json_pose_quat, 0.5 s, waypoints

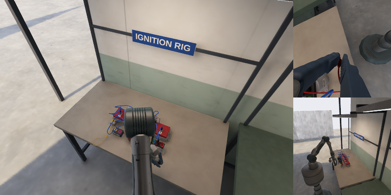R 434 -57 138, -9 -51 -85, -58 72 -37, 8. Base. Camera 14 11 1179, 70 4 -71, 7 -100 2
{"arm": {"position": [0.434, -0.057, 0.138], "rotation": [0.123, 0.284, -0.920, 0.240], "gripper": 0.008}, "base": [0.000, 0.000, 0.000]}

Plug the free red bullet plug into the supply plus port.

{"arm": {"position": [0.516, 0.133, 0.120], "rotation": [-0.040, 0.060, -0.991, 0.113], "gripper": 0.000}}
